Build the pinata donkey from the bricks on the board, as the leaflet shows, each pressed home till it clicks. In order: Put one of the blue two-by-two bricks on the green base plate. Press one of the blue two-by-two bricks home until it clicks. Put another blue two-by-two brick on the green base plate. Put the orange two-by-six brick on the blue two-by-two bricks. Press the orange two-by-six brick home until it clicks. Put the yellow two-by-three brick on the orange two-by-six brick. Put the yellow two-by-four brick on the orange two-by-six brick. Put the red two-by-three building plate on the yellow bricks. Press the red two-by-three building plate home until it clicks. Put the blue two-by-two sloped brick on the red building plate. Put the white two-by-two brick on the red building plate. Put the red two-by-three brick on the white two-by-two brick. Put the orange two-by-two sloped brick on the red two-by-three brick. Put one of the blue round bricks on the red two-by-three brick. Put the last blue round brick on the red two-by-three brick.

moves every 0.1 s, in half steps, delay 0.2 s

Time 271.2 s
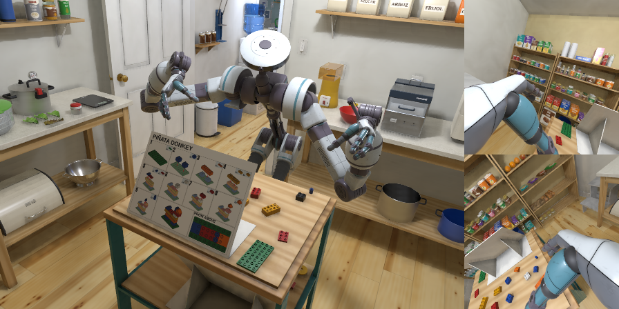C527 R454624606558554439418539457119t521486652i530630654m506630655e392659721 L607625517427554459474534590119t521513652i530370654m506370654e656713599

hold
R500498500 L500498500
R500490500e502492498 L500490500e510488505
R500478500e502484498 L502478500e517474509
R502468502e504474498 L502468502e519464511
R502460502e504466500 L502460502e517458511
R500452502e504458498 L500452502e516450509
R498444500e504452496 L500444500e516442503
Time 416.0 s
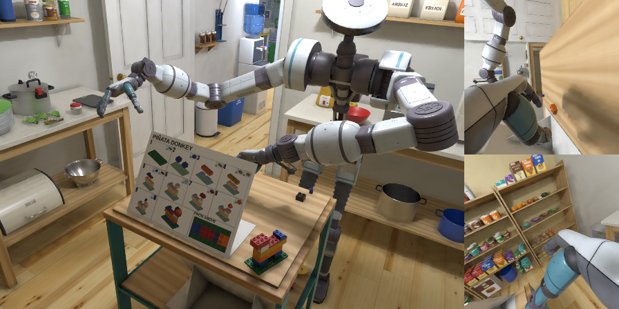C527 R400618567528558424406500466119t521486652i530630654m506630655e485637689 L503666529428556460549500413034t521480653i522405655m508445593e641583475

L442518529e443524523
L467532514e467536514
L476538501e481542511
L488532493e494532506
L494512496e500514502
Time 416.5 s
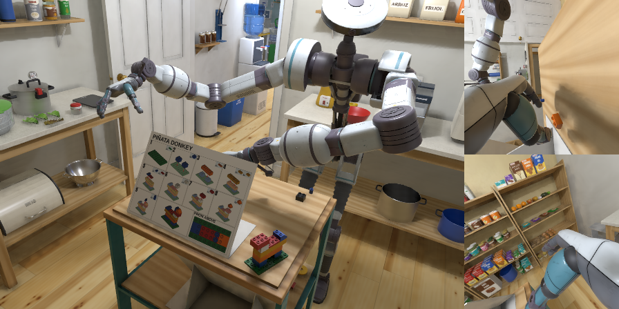C527 R400618567528558424406500466119t521486652i530630654m506630655e486637689 L489674536427556461547500412034t521480653i522405655m508445593e627591480

Le502502500
hold
hold
L488504491498500500500t500496500i500504500
L477508485t500495500i500505500
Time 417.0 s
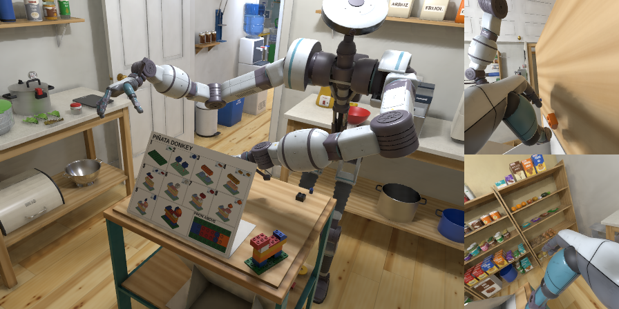C527 R400618567528558423406500466119t521486652i530630654m506630655e486637689 L488675535427556462547500412034t521480653i522405655m508445593e627592480

L469514482t500495500i500505500
L471520484t500496500i500505500
L477524487t500496500i501505500
L484524491t500496500i501506500
L494518496t500496500i501505500
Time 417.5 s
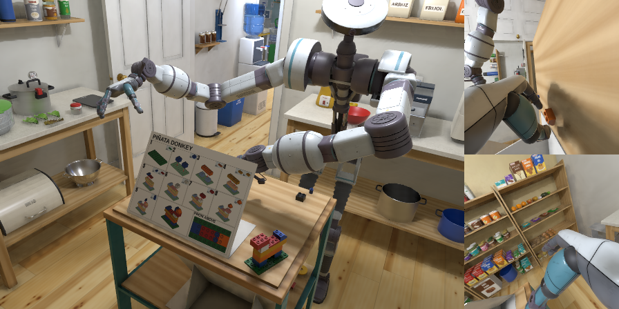C527 R399618567528558424406500466119t521486652i530630654m506630655e486637689 L482679531427556461547500412025t521473653i522412655m508445593e623595482

L498510498t500496500i500505500
Lt500496500i500505500
Lt500496500i500505500
Lt500499500i501506500
Lt500493498i501507498m500500499
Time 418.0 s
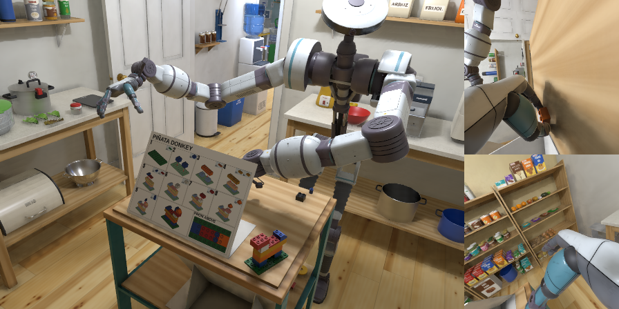C527 R400618567528558424406500466119t521486652i530630654m506630655e486637689 L481682531427555461547500412016t521468654i523419655m508445593e622598483

Lt501486497i502513496m500501496
Lt502479494i503518493
Li503518494m500500496
Lt502479494i503519494m500500496
Lt502480495m500500496
L500486500m500500496
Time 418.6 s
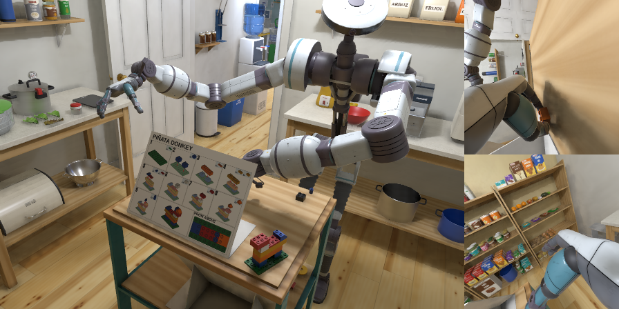C527 R400618567528558424406500466119t521486652i530630654m506630655e486637689 L481682531427556461547500412013t521467653i524421654m508446588e622598483

L500460498
L509444488m500500496
L519446477498500500500
L543458458500498500500t503480495m500500496
L568460440500496500500
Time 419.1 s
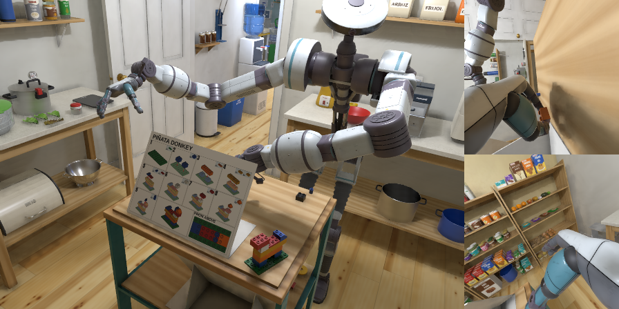C527 R399618567528558423406500466119t521486652i530630654m506630655e486637689 L482674529427555461547499412013t521467653i523421654m509446582e624589481

L591462425500492500500m500499498
L603460418500492500500
L607462416502492500500
L607462416502492500500
L607464416500492500500
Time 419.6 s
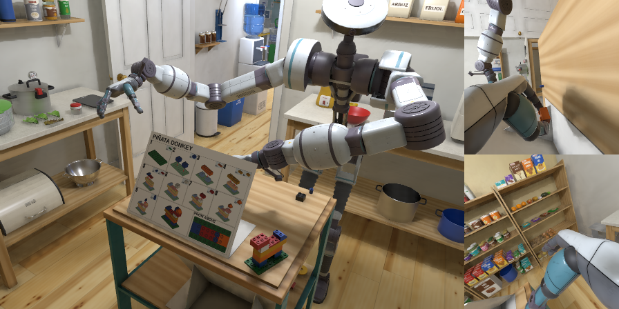C527 R400618567528558423406500466119t521486652i530630654m506630655e486637689 L502664513428555457551499414014t521467653i523421654m509445579e650580473

L605464414500492498500
L598464406500492498500
L586466399500492500500
L568472392500492500500
L547478387500492498500
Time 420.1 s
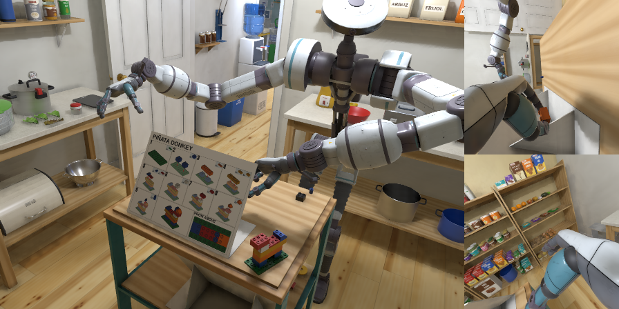C527 R400618567528558423406500466119t521486652i530630654m506630655e486637689 L528654491431555453557500418014t521467653i523421654m509445579e680571471

L517482379500492498500
L491488375500492498500
L473494372500492500500
L467496376500492500500
L474498392
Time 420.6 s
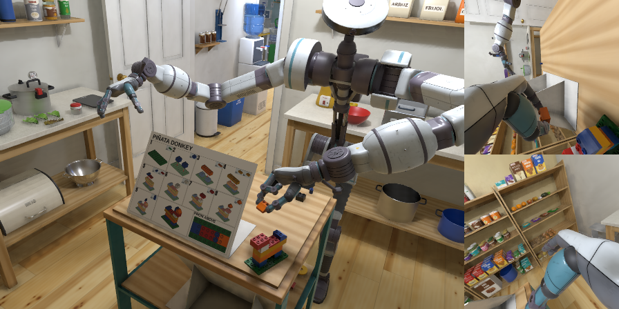C527 R400618567528558423406500466119t521486652i530630654m506630655e486637689 L535650461435556449562500421014t521467653i523421654m509445579e685565472

L489500417
L499512450
L503528476
L502528492
L502518498500498500500
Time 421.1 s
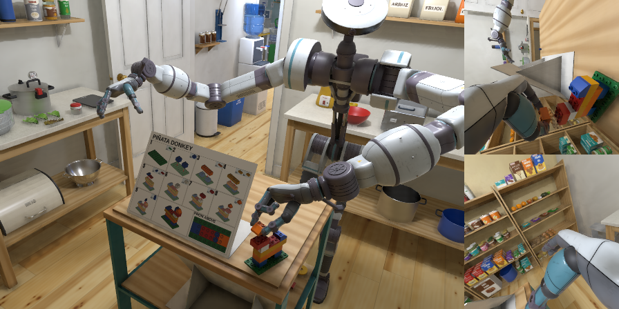C527 R400618567528558424406500466119t521486652i530630654m506630655e486637689 L531651439436556447564500423014t521467653i523421654m509445579e679568471

hold
hold
hold
hold
L500502500
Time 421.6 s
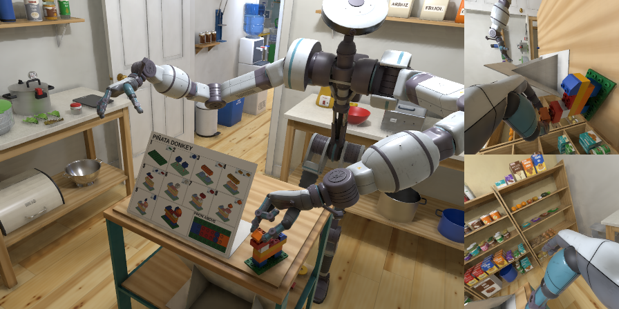C527 R400618567528558424406500466119t521486652i530630654m506630655e486637689 L531654439437556447564500423014t521467653i523421654m509445579e679570471

L498502502502498502500
L498504502
hold
L500504500
L500504500
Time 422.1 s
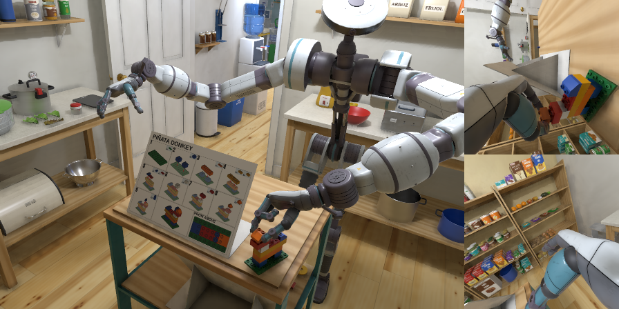C527 R400618567528558424406500466119t521486652i530630654m506630655e486637689 L531654439437556446565501424014t521467653i523421654m509445579e679572471

L500506500
L500506500
L500510500502500500500t504480495
L500512500
L500516500502500502500
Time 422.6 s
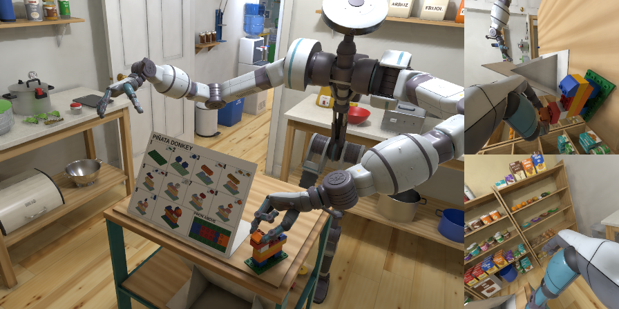C527 R400618567528558423406500466119t521486652i530630654m506630655e486637689 L531656439436556447565502424014t521467653i523421654m509445579e679573471

L502520500504500502500
L502522498504500502500
L500520498504500502500
hold
hold
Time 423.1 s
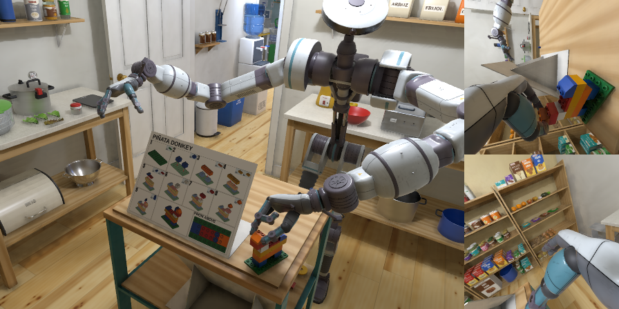C527 R400618567528558423406500466119t521486652i530630654m506630655e486637689 L531657439435555448565504424013t519466653i523421654m509445579e680577471

L498510500500500498500t508480495i503519494
L498506500498500496500
hold
L500506500
hold
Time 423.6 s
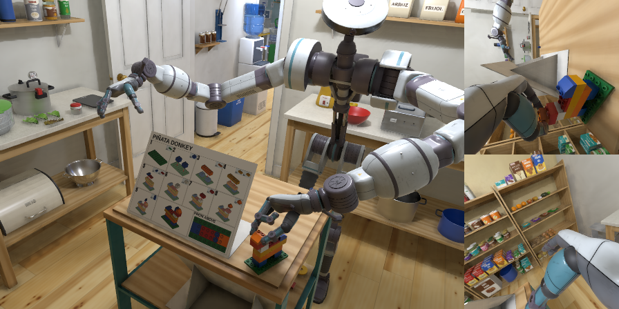C527 R400618567528558423406500466119t521486652i530630654m506630655e486637689 L531657439436555447565503424013t520466653i523421654m509445579e680576471

hold
L500502500500500498500t506485496i502514496
L500498500498500496500t502495499i501505499
Lt500501500i500499500
L500498500
L500498500t499500500
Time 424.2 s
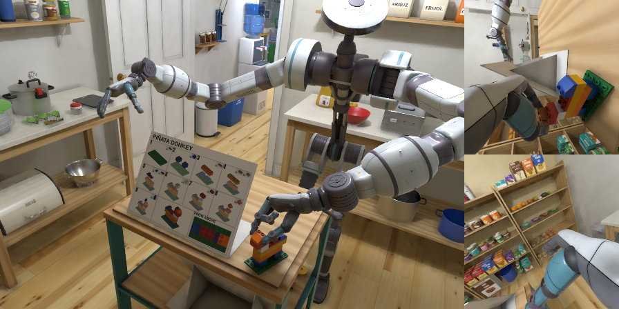C527 R400618567528558424406500466119t521486652i530630654m506630655e486637689 L531657439437556447565501424015t520467653i523420655m509445579e679573471

L500494500t500501500i500499500
L500488500t500503500i500497500
L500478500t500507500i499492500m500501504
L508464508t501509500i498490500m500501508
L521456519t501508500i498490500m500502509
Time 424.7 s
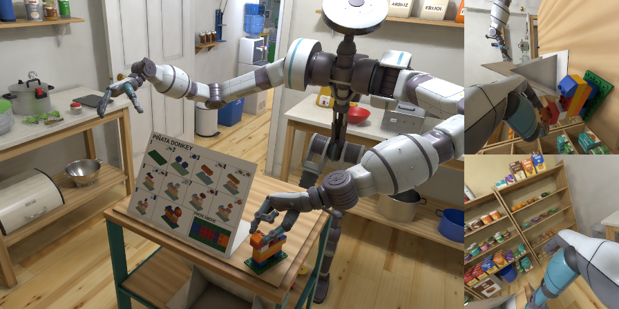C527 R400618567528558423406500466119t521486652i530630654m506630655e486637689 L531655439437556447565501424019t520470653i523417655m509445579e679571471

L542460543502500502500i499494500m500500508
L560476562t501502500m500499506
L566488568
L559494558
L534498536502500500500m500500501
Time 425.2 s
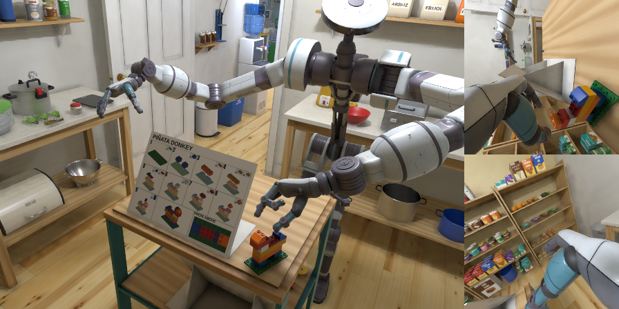C527 R400618567528558423406500466119t521486652i530630654m506630655e486637689 L540646449436556447565502424033t521479653i521405655m509446591e693564473

hold
L498502500
hold
hold
Lt500501500i500498500
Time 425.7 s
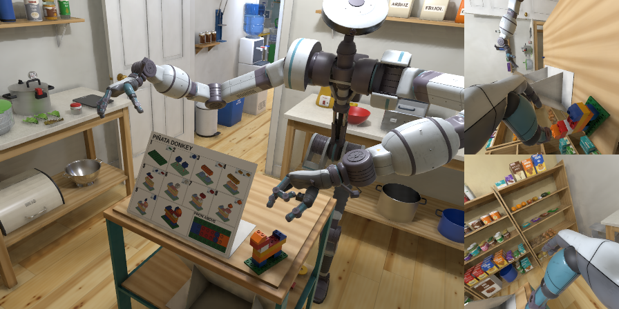C527 R399618567528558423406500466119t521486652i530630654m506630655e486637689 L546646455436556447566503425034t521479653i521405655m509446593e698564474

Lt500508501i500490501
Lt500520502i500478501
Lt500527500i500475499
Lt501523498i501477497
Lt500515497
